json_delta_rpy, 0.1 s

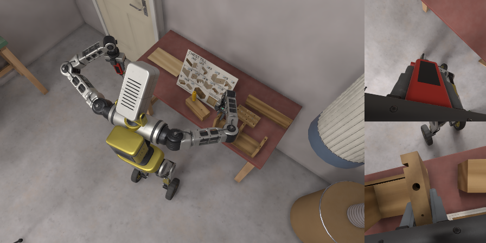R 430 -356 120, -30 7 -95, 22 98 0, 18. L 337 308 392, -1 -1 -100, 24 -97 0, 42. Base. Camera -328 -471 1580, 38 20 -90, 44 -90 -2

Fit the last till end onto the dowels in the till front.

{"right": {"position": {"x": 0.0, "y": 0.0, "z": -3.5}, "grip": 0.00}, "left": {"grip": 0.29}}
